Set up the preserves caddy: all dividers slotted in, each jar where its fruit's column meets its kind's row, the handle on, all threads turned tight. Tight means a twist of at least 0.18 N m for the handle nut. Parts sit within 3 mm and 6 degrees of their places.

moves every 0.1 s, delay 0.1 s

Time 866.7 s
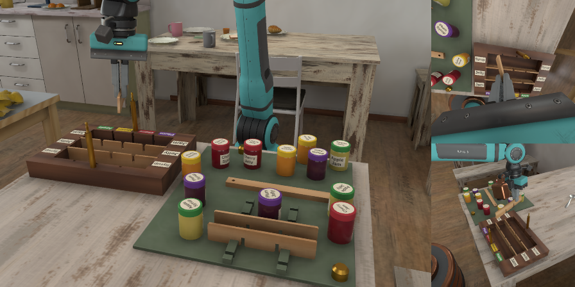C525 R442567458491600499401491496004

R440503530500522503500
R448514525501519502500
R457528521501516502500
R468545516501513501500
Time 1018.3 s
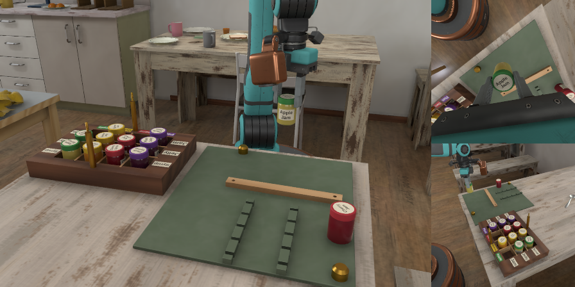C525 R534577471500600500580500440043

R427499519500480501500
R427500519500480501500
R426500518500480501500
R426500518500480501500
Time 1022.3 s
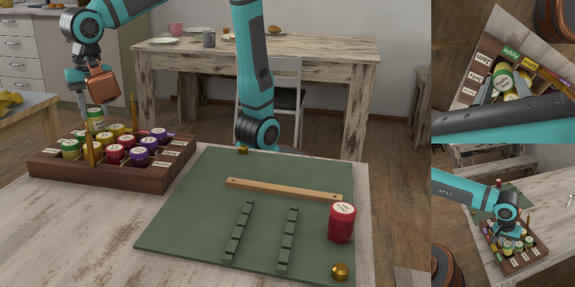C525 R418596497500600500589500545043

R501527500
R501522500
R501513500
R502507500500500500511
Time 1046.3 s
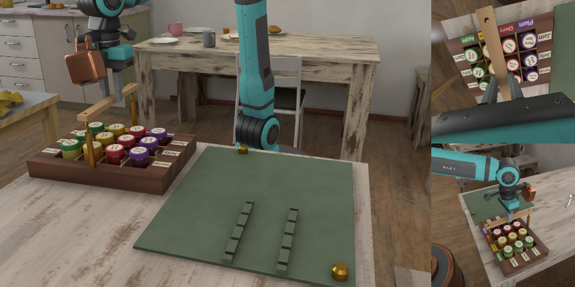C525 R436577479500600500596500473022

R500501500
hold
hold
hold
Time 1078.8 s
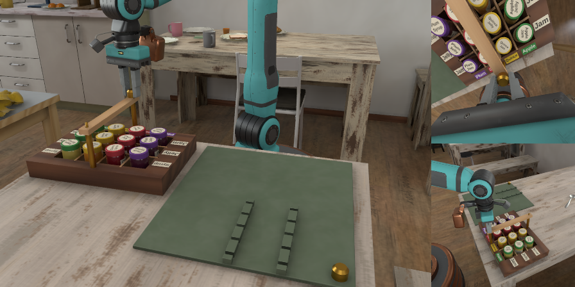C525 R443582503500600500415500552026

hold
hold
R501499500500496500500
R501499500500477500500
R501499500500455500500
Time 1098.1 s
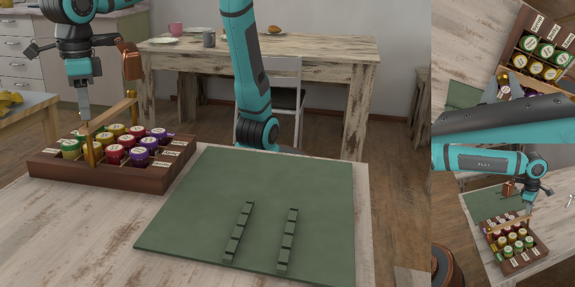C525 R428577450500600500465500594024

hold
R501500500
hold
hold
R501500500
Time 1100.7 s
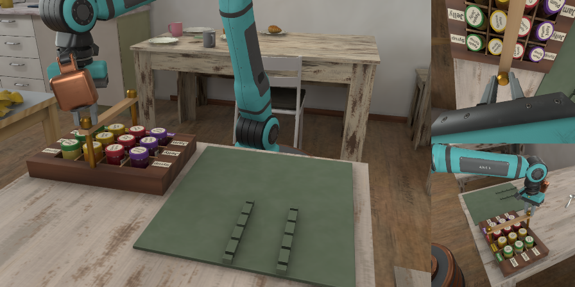C525 R428581450500600500600500494024

R501500501500573500500
R501500500500574500500
R501500500500574500500
R501500500500574500500
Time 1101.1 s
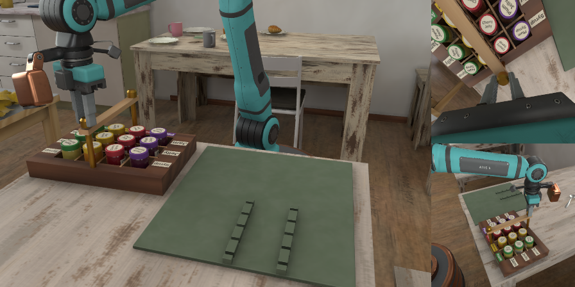C525 R428581450500600500567500426024

R501500500500573500500
R501500500500573500500
R501500500500573500500
R501500500500574500500
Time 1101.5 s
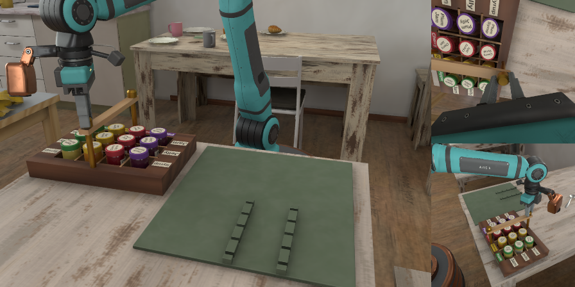C525 R428581450500600500495500400024

R501500501500574500500
R501500501500574500500
R501500501500573500500
R501500501500573500500
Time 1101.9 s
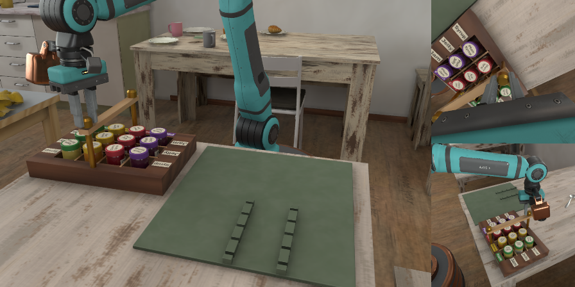C525 R428581450500600500426500433024

R501500501500573500500
R501500501500573500500
R501500501500570500500
R501500501500552500500
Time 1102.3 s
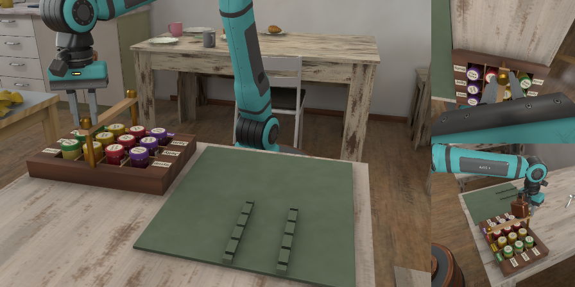C525 R428581450500600500400500504024

R501500501500531500500
hold
hold
hold
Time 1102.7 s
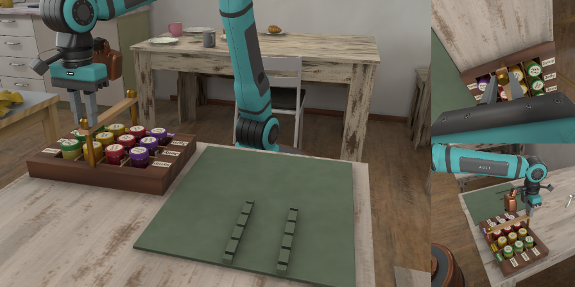C525 R428581450500600500408500539024

hold
R501501501500500500510
hold
R501500500
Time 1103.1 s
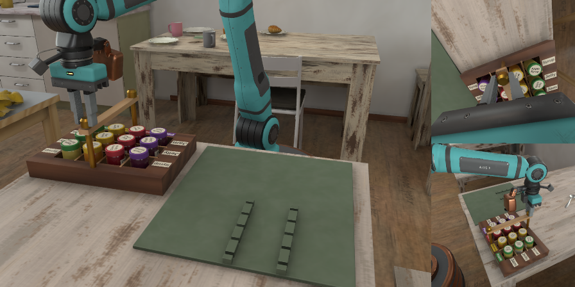C525 R428581450500600500408500539034

hold
R501498500500496500500
R501498501500477500500
R501499501500455500500
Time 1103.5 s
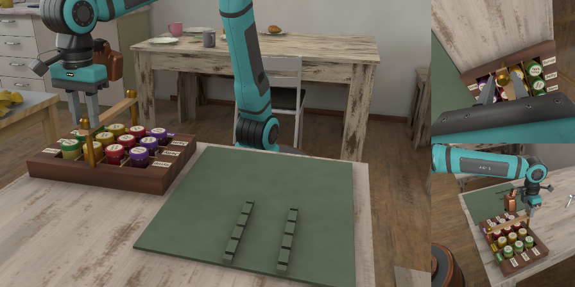C525 R428581450500600500407500538034

R501499501500436500500
R501499501500427500500
R501499501500424501500
R501498501500423501500
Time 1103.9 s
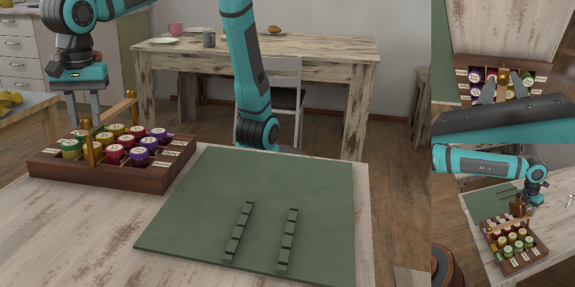C525 R428581450500600500403500475034

R501498500500423501500
R501498500500422500500
R501499500500422500500
R501499501500422500500
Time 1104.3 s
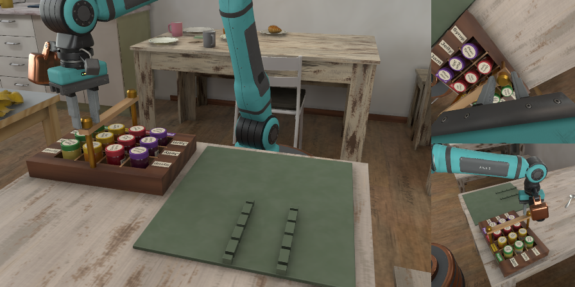C525 R428581450500600500454500411034

R501499501499423500500
R501498501499423500500
R501498501499423500500
R501498501500423500500
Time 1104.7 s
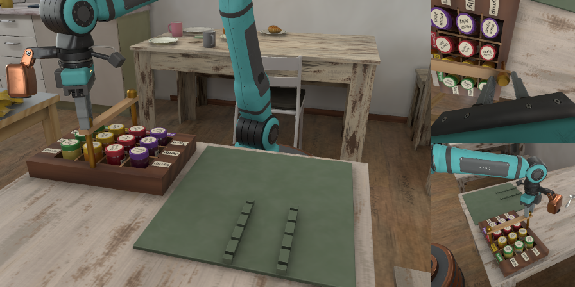C525 R428581450500600500534500406034

R501499501500422500500
R501499500500422500500
R501499500500422500500
R501499500500423500500
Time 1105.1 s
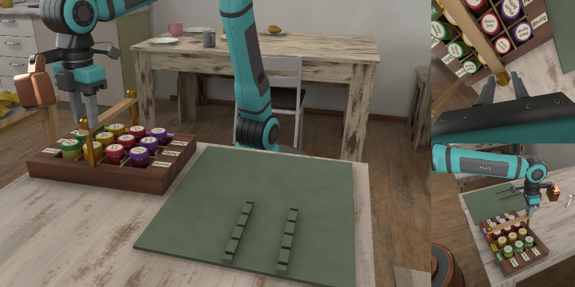C525 R428581450500600500593500463034

R500498501500423500500
R500498501500423500500
R500498501500423500500
R501499501500423500500
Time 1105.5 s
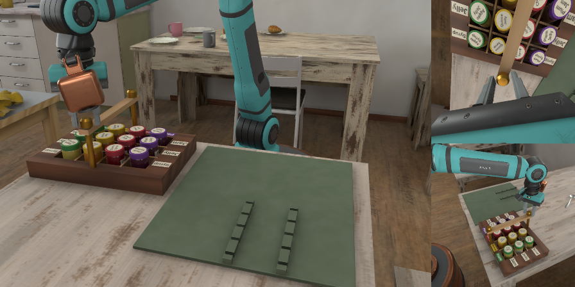C525 R428581450500600500590500543034

R501499501500422500500
R501499501500422500500
R501499500500422500500
R501499500500423500500
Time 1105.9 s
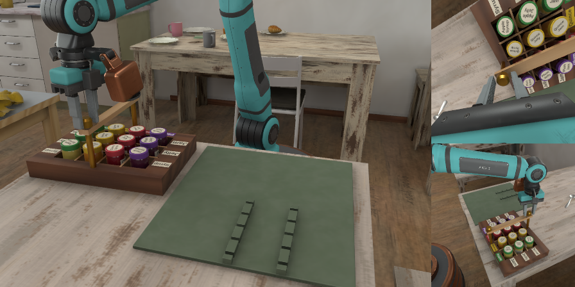C525 R428581450499600500538501592034

R501499500501423500500
R501498501501427500500
R501498501501446500500
R501498501500468500500
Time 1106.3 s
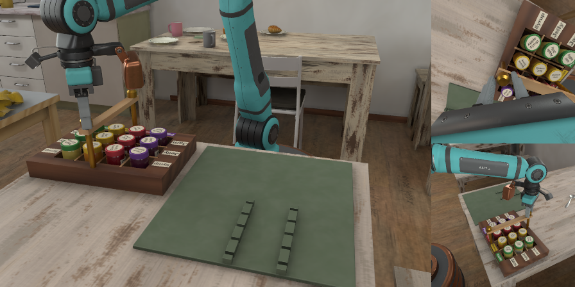C525 R428581450500600500450500587034

hold
R501499500500496500493
hold
R501499500500500500493
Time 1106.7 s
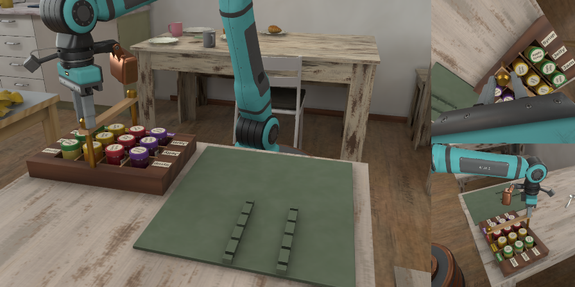C525 R428581450500600500435500576027

hold
R501499501500504500493
R501499501500523500500
R501499501500546500500
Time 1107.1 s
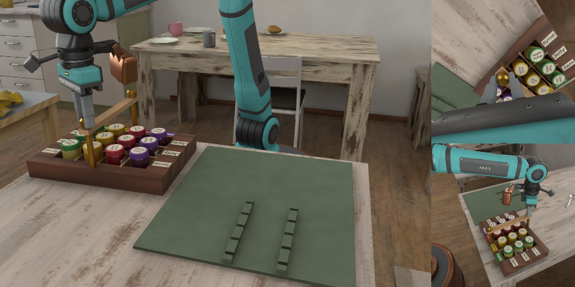C525 R428581450500600500436500577025

R501499501500564500500
R501499501500573500500
R501499501500576500500
R501499501500577500500
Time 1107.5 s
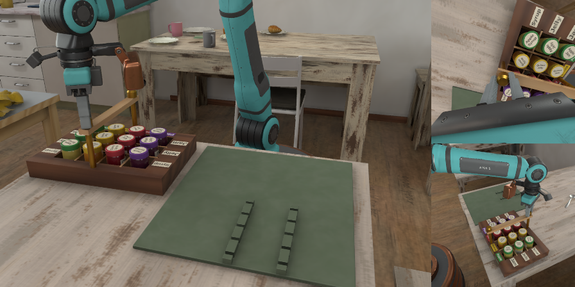C525 R428581450500600500496500600024

R501499501500577500500
R501499501500577500500
R501499501500577500500
R501499501500578500500
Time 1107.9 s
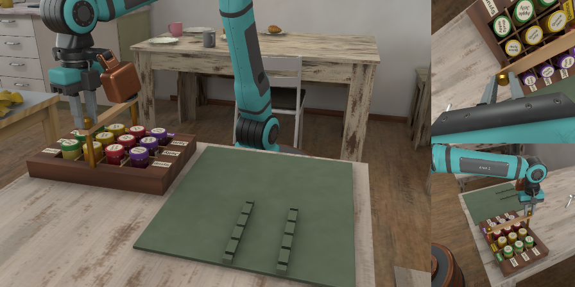C525 R428581450500600500563500578024

R501499501500578500500
R501499501500578500500
R501499501500577500500
R501499501500577500500
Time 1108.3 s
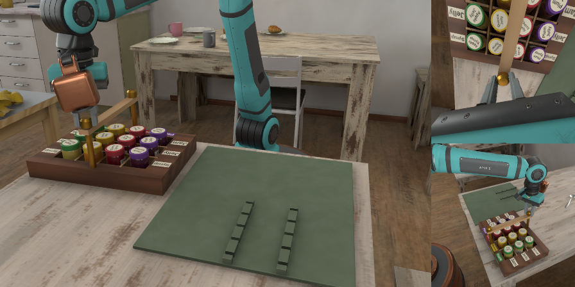C525 R428581450500600500600500495024

R501499501500577500500
R501499501500578500500
R501499501500578500500
R501499501500578500500
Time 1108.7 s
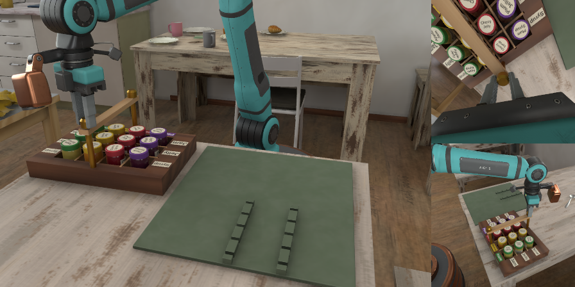C525 R428581450500600500564500423024

R501499501500577500500
R501499501500577500500
R501499501500577500500
R501499501500578500500
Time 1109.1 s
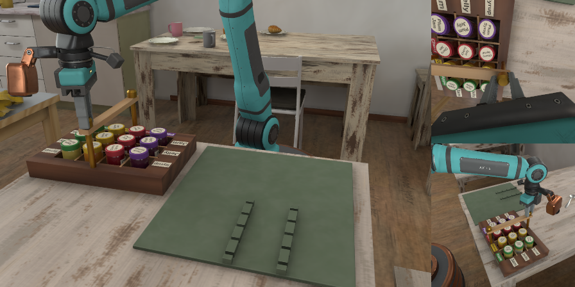C525 R428582450500600500486500401024

R501499501500578500500
R501499500500578500500
R501499500500577500500
R501499500500577500500
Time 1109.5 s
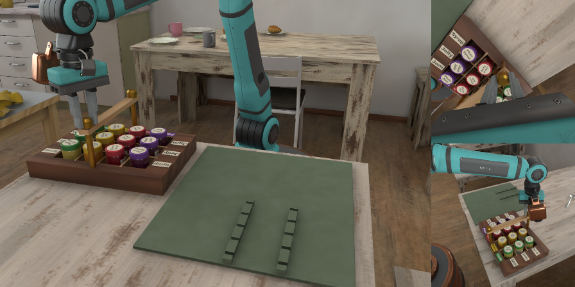C525 R428582450500600500417500444024

R501499500500577500500
R501499500500574500500
R501499501500554500500
R501499501500532500500
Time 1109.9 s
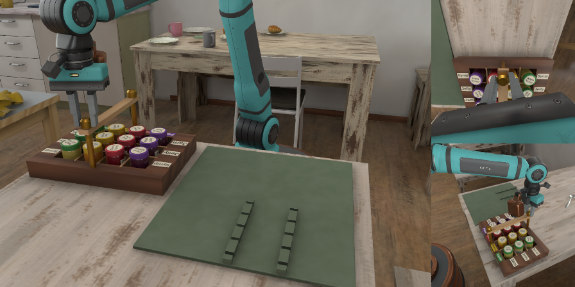C525 R428582450500600500402500522024

hold
hold
hold
hold
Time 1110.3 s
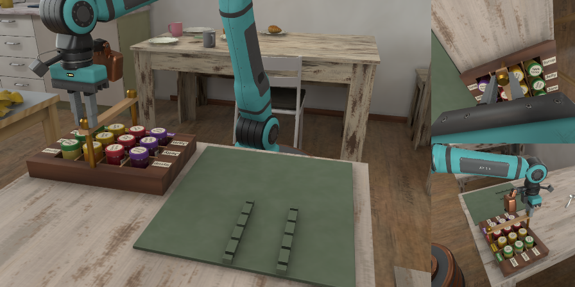C525 R428582450500600500408500540024

R501499500500500500510
R501499500500500500509
hold
hold
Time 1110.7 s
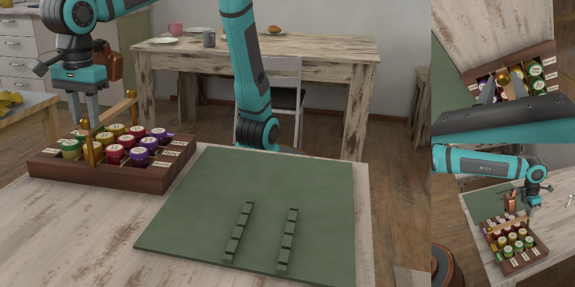C525 R428582450500600500408500540033

R501498501500496501500
R501498501500477501500
R501498501500454500500
R501498501500436500500
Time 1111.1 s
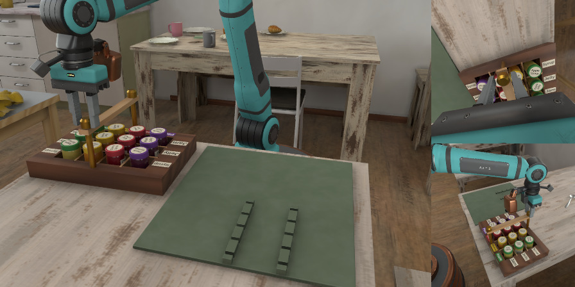C525 R428582450500600500403500522033

R501499501500427500500
R501499501500424500500
R501499501500423500500
R501499500500422500500
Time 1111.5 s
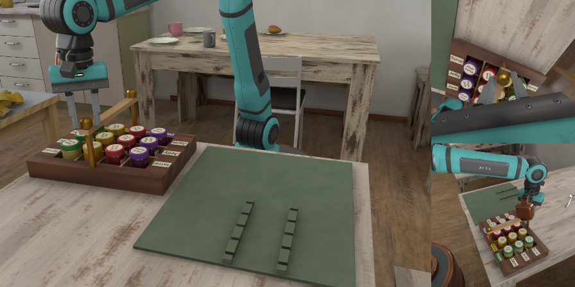C525 R428582450500600500416500446033

R501499500499422500500
R501498500499422501500
R501498501499423501500
R501498501500423501500
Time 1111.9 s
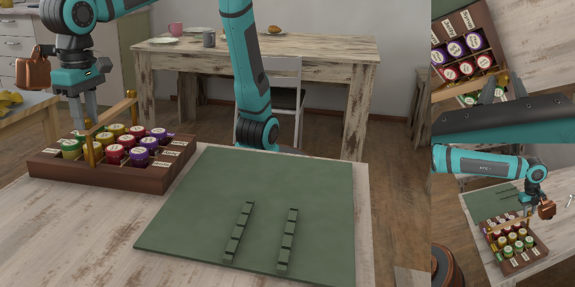C525 R428582450500600500483500401033

R501499501500423500500
R501499501500423500500
R500499501500423500500
R500498501500422500500
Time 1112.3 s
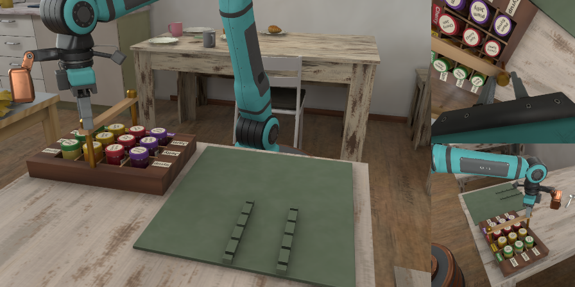C525 R428582450500600500561500421033

R501498500500422500500
R501498500500422500500
R501499500500423500500
R501499501500423500500
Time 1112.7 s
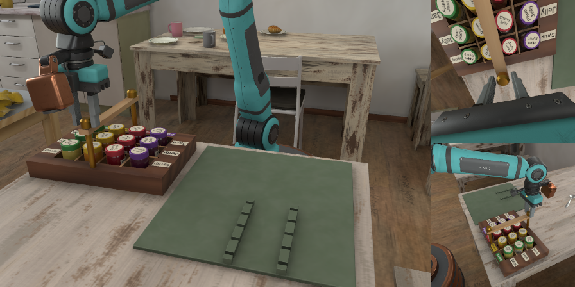C525 R428582450499600500600501493033

R501499501500423500500
R501499501500423499500
R501498501500422499500
R500499501500422500500
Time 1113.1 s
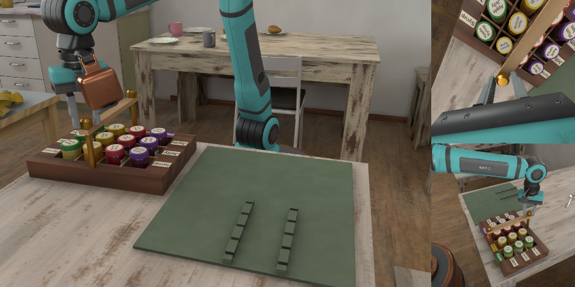C525 R428582450500600500573500569033

R500499500500422500500
R501499500500423500500
R501498500500423500500
R501498501500423500500
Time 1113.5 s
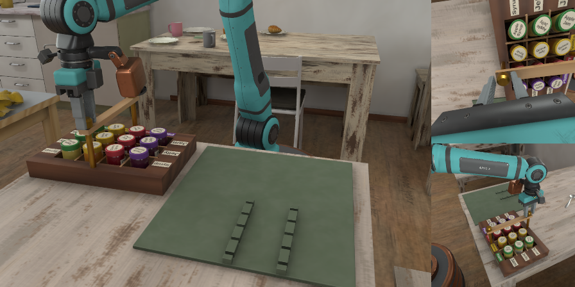C525 R428582450500600499498501600033

R501498501500426500500
R501499501501446501500
R501499500501468501500
hold
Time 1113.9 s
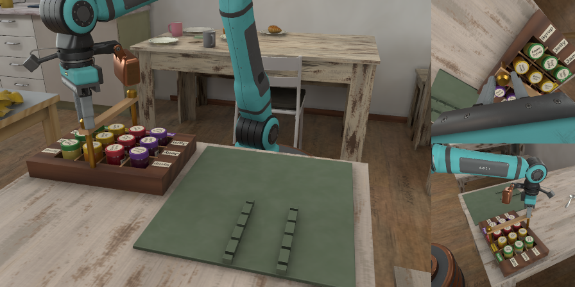C525 R428582450500600500438500578033

R501499501500496500493
hold
R501499501500500500493
hold
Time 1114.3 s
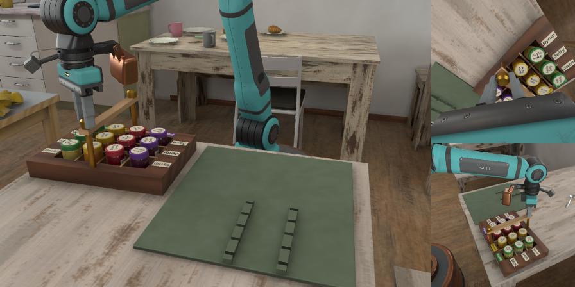C525 R428582450500600500435500576024

R501498500500504500500
R501498500500523500500
R501498500500546500493
R501498501500564500504
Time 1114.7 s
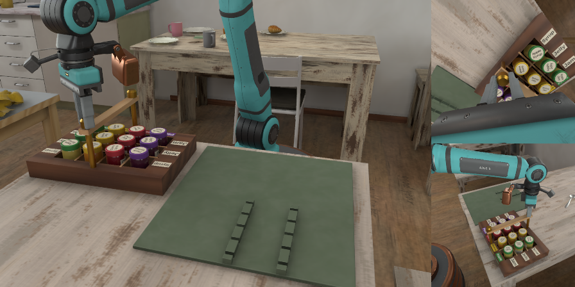C525 R428582450500600500450500586024

R501498501500573500500
R501498501500576500500
R501498501500577500500
R501498501500577500500
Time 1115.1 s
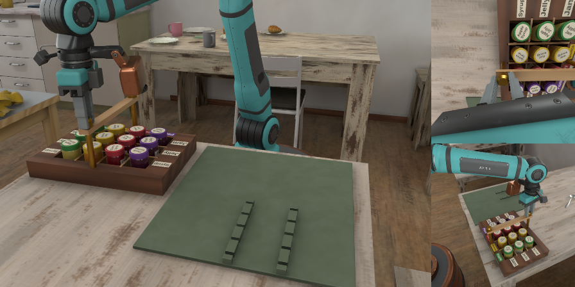C525 R428582450500600500526500596024

R501498501500577500500
R501498501500578500500
R501498501500578500500
R501498501500578500500
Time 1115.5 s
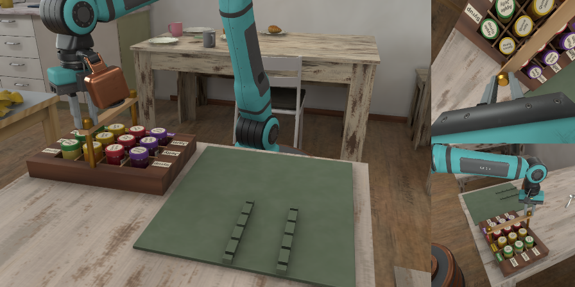C525 R428582450500600500589500545024

R501498501500577500500
R501498501500577500500
R501498501500577500500
R501498501500578500500
